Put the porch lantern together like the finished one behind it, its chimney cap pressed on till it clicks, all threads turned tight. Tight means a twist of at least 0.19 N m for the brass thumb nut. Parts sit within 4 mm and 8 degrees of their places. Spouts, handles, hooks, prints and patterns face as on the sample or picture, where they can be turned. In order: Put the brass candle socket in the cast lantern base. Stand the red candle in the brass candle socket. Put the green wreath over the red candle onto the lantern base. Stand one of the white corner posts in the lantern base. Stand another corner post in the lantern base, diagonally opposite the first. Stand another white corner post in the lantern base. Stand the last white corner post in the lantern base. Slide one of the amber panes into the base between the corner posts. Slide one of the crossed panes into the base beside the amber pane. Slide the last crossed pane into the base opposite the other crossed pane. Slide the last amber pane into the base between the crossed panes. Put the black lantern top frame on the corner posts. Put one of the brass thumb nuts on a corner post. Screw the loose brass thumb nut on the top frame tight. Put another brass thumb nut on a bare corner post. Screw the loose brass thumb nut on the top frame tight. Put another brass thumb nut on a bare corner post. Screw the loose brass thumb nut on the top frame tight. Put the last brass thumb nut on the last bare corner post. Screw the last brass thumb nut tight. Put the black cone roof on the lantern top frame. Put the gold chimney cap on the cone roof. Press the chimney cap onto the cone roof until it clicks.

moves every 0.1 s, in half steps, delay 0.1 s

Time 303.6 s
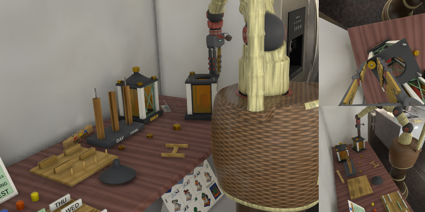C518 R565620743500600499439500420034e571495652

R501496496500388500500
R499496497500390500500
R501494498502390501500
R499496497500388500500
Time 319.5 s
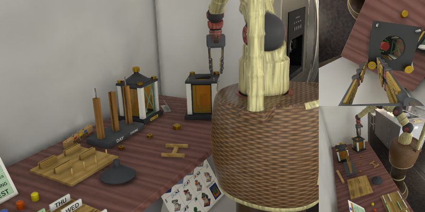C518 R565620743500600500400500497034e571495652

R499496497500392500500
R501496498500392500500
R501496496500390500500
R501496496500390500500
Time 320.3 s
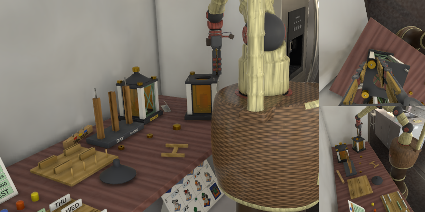C518 R565620743500600500510500401034e570495652

R499494497500436500500
R501496496
hold
hold
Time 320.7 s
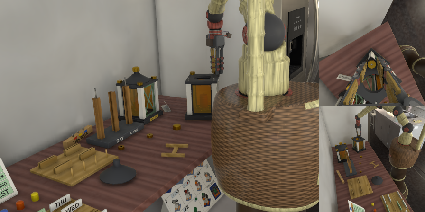C518 R565620743500600499547499412034e570495652

R501496496502500501479
hold
hold
hold
hold
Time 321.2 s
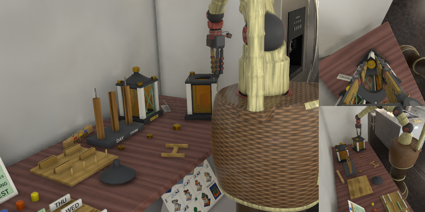C518 R565620743500600500547500412029e571495652

hold
hold
hold
R502496494498524499500
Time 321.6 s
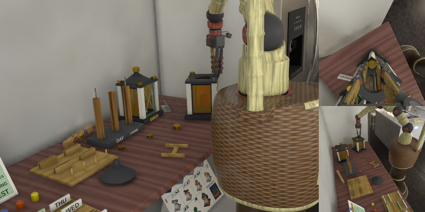C518 R564620743500600500547500412025e571495652

R502496494498564499500
R502496494500594500500
R502496494500604500500
R502496494499604502500
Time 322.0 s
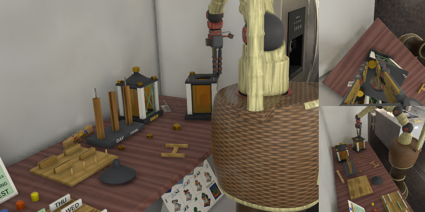C518 R564620743500600500508500400025e570495652

R502496494499604502500
R502496494499604502500
R500496493497604501500
R500496493497604501500
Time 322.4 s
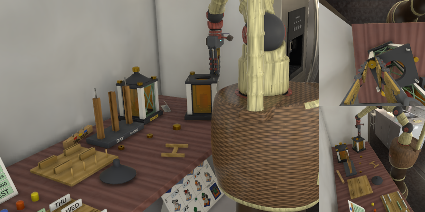C518 R565620743500600501437500423025e571495652

R500496493499604502500
R500496493499606502500
R500496493499606502500
R498496492499604502500
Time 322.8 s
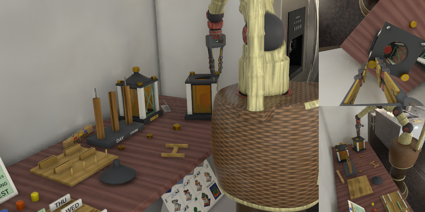C518 R565620743500600500401500489025e571495652

R497496493499604502500
R497496493499604502500
R497496493499604502500
R497496493499604502500
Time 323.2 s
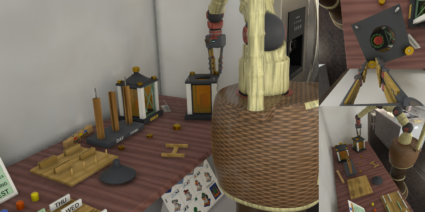C518 R565620743501600500421500562025e570495652

R499496494499606502500
R499496494502606501500
R498496496502604501500
R498496496500604500500
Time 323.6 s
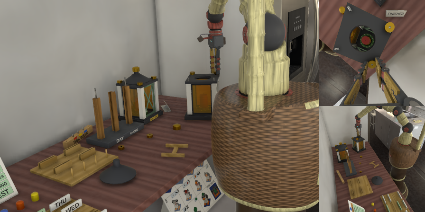C518 R565620743500600500487500599025e570495652

R498496496499606502500
R498496496502606501500
R501496496502604501500
R502496494500582500500
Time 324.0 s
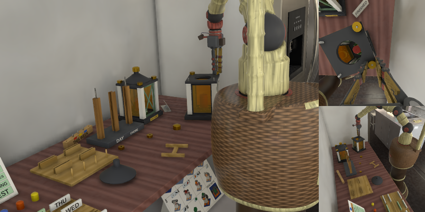C518 R564620743500600500560500580026e570495652

R501496491500542500500
hold
hold
hold
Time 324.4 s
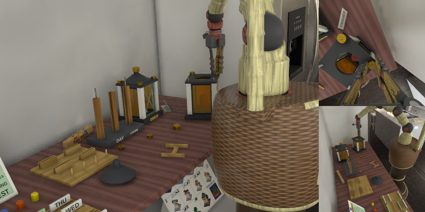C518 R565620743500600501585500553025e570495652

hold
hold
R501496491497516501500
R501496491497530501500
R501496491497538501500
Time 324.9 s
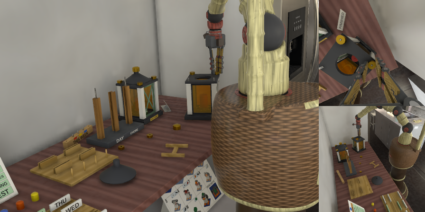C518 R565620744500600500588500548025e570495652

R501496491500536500500
R500496493500524500500
hold
hold
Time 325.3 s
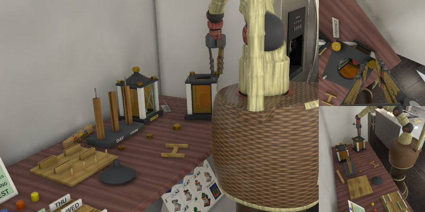C518 R565620743500600500596500529025e571495652

hold
hold
hold
R499496497500500500516
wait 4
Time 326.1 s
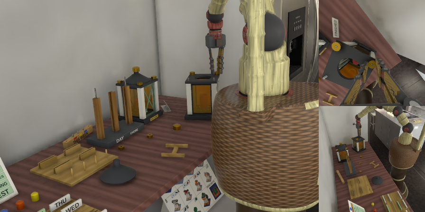C518 R565620743500600500596500529026e570495652

hold
hold
hold
hold
hold
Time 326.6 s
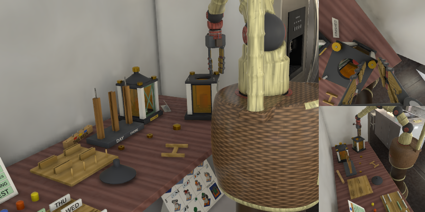C518 R565620743500600500596500529041e570495652

R501478496
R499456494
R491432489500496500500
R478424475500488500500
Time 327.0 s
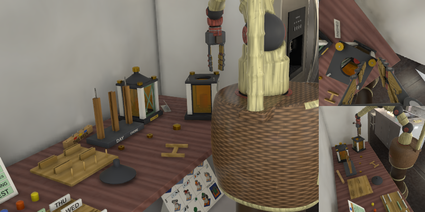C518 R564615743500600500596500529041e570493651

R455446457500478500500
R433480439498468499500
R423502432498464499500
R422504434500464500500
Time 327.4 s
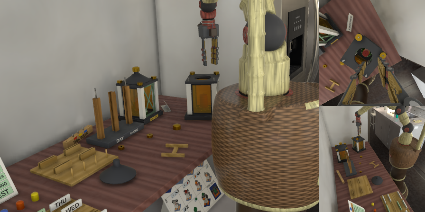C518 R553606733501600500588499547041e566483643

R425506433499464502500
R427504433499462502500
R428502431499462502500
R426502432500464500500
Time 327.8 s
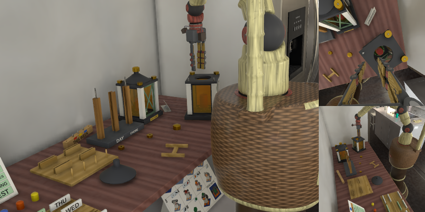C518 R537608719500600500572499569041e558477636

R426508434500464500500
R427514437499464502500
R433526439497464501500
R436536441497464501500
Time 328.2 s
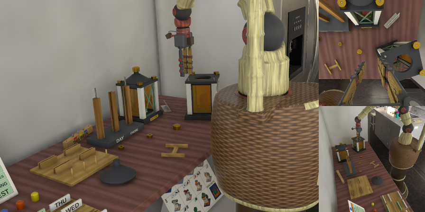C518 R521611705500600500550499586041e551474629

R438546445499464502500
R443554446500464500500
R444558447500464500500
R445560450501464503500
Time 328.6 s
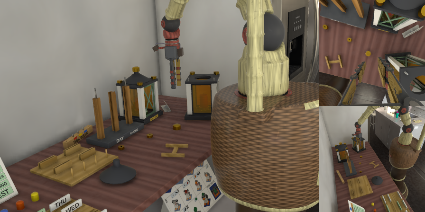C518 R508622694501600500525500597041e542477627

R445564450501464503500
R445564450500464500500
R445562450500462500500
R445562450501462503500
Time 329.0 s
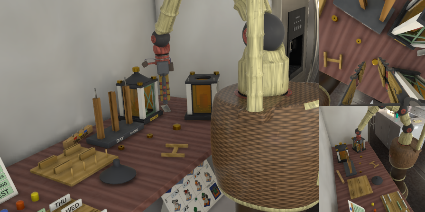C518 R495637683501600500497500600041e533484627

R445562450501464503500
R446562448499464502500
R448560452500466500500
R451554459502470501500
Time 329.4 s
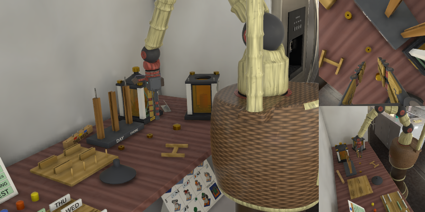C518 R483651673501600500470501595041e522494626

R464540468501476503500
R479524478501484503500
R494508488
R501500496499498502500
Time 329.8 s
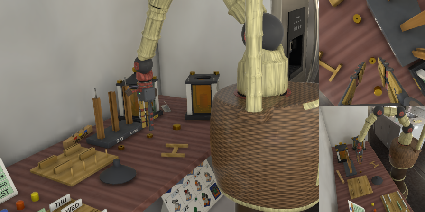C518 R476660666501600500455500589041e515500625

hold
hold
hold
hold
R503498499
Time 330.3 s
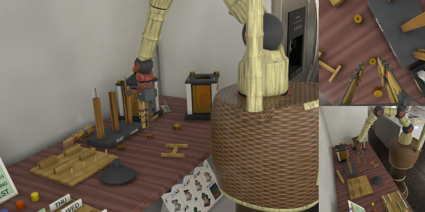C518 R476660666500600500455500589041e515501625

hold
hold
R502496501
hold
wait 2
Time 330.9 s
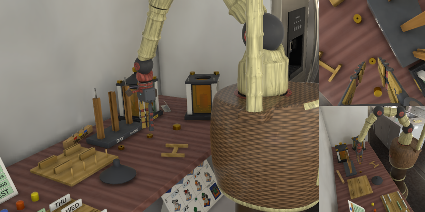C518 R476660667500600500455500589041e515501625

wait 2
R503508502
R505522506
R504534505
R502538501
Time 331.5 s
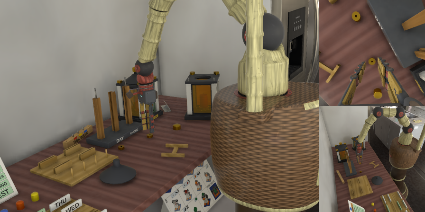C518 R477663668500600500455500589041e514503626

R503532499
R504522498
R501508498
hold
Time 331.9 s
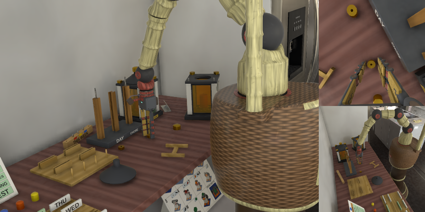C518 R477670668500600499455501589041e513509628

hold
hold
R503498499500500500472
hold
R501496498
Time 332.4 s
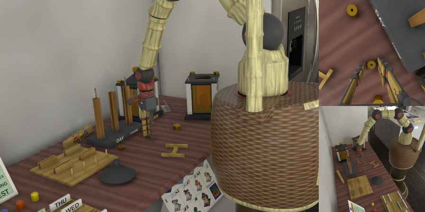C518 R477670668500600500455500589041e513510629

hold
hold
hold
hold
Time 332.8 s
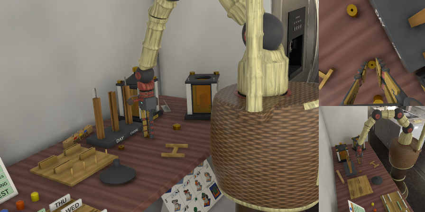C518 R477670668500600500455500589026e513510628

hold
hold
hold
R503494499
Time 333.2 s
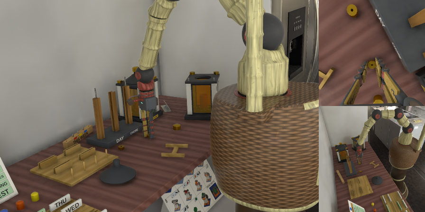C518 R477670668500600500455500589025e513510629

R503478499
R503456499
R503430499500496500500
R506414502500490500500
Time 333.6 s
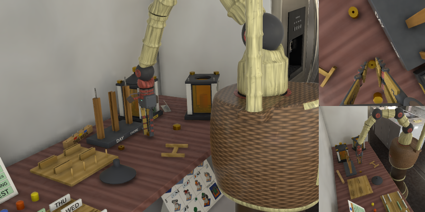C518 R477666668500600500455500589025e514506627

R513422509500478500500
R519444515498468499500
R521464519499464497500
R518472522501462498500
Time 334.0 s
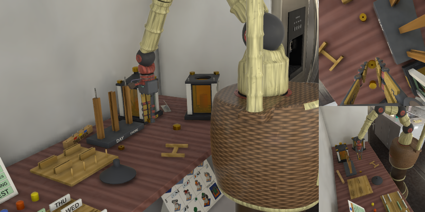C518 R479651670500600500442500581025e519495625

R518474520500462500500
R520476516500462500500
R523476516500462500500
R522476518500462500500
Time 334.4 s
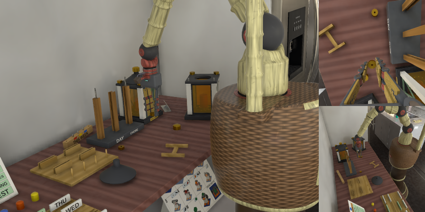C518 R483646674500600500421500562025e523491625

R519476518500464500500
R519478518501464498500
R519476518501462498500
R520476516500462500500
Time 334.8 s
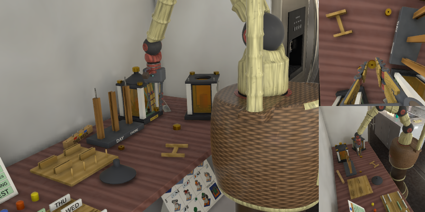C518 R487642679500600500407500537025e526489626

R520476516500464500500
R519476518500464500500
R519476518500462500500
R520476516500462500500
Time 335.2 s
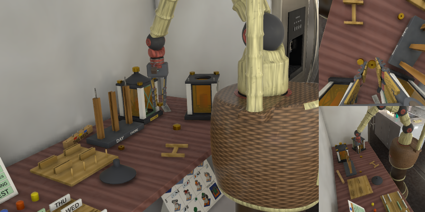C518 R491637683500600500400500510025e529486627

R520476516501464498500
R520476516501464498500
R520476516500462500500
R519476518500462500500
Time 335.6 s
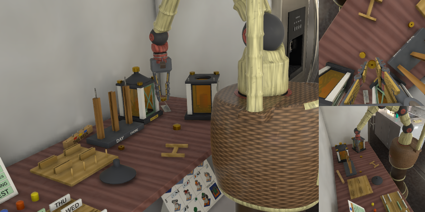C518 R495633687500600500402500481025e533484628

R517476517500462500500
R517476517500464500500
R520476516501464498500
R520476516501462498500
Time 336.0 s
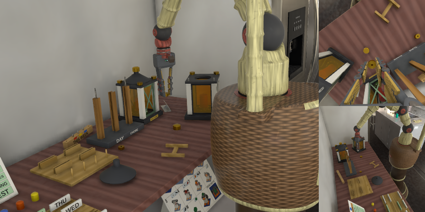C518 R499628691500600500411500455025e536482628

R519476515500462500500
R519478515500464500500
R519478515500464500500
R519476515500462500500
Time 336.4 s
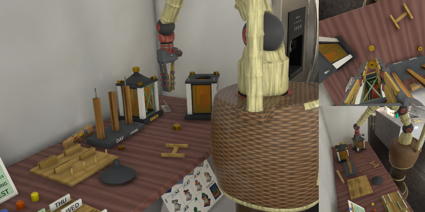C518 R503624696500600500427500431025e539481629

R520476516501462498500
R520476516501462498500
R519478515500464500500
R519480515500464500500
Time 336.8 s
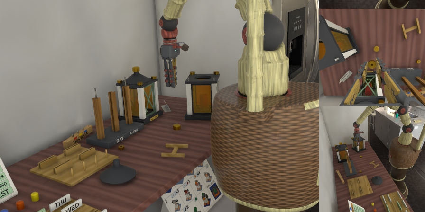C518 R507620700501600500450500413025e542479630

R520482516500462500500
R521482519500462500500
R521484519500464500500
R520484516503464499500
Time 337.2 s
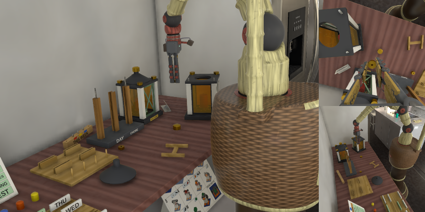C518 R512616704500600499476499403025e544479631

R520486516503462499500
R522486518500462500500
R522490518500462500500
R522492520500464500500
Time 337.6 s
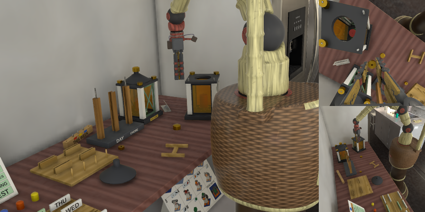C518 R516614709500600500504500400025e547478632

R522492520501464498500
R521492519501462498500
R522494518500464500500
R522496518500466500500
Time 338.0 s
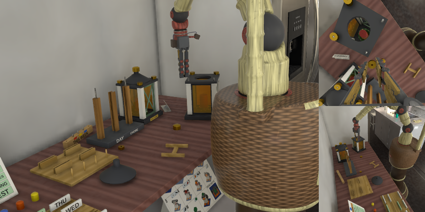C518 R521613714501600500532500405025e549480635

R519496515502470501500
R514496512502476501500
R508496506501486498500
R504496501501494498500
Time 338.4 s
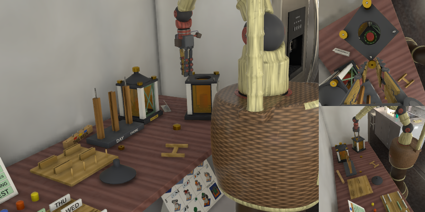C518 R524613718500600500552500415025e551481637

hold
R502496497500498500500
hold
hold
